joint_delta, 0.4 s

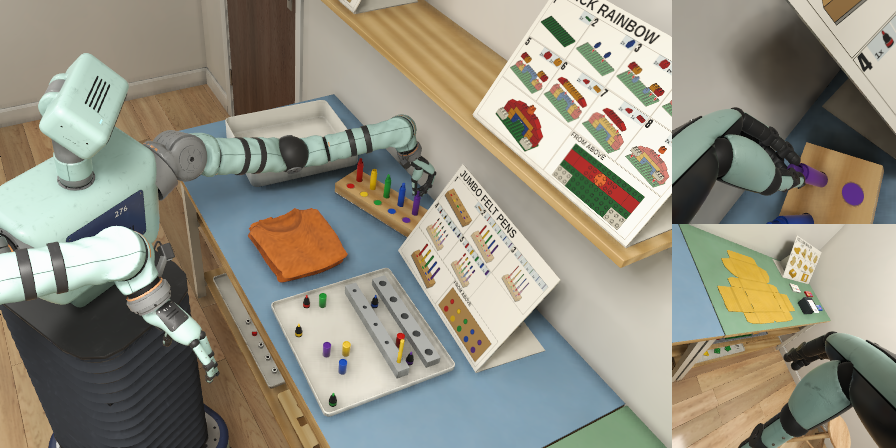R joints 139 71 -104 115 -110 81 -131, 478 -144 1187, 0 0 -100, 100 0 0, 81, tips 13 -10 103, 18 89 104, 3 90 105. L joints 28 64 32 42 63 -87 30, 405 763 901, -2 -20 -98, -62 -76 17, 2, tips 12 -30 106, 18 -46 105, 4 -42 102. Torso joints 246. Base. Camera 1005 -553 2064, -41 62 -67, 81 58 5

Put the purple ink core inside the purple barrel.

R500501500500500500500500 L482500515568521441550510t500507500i500493500m500492501
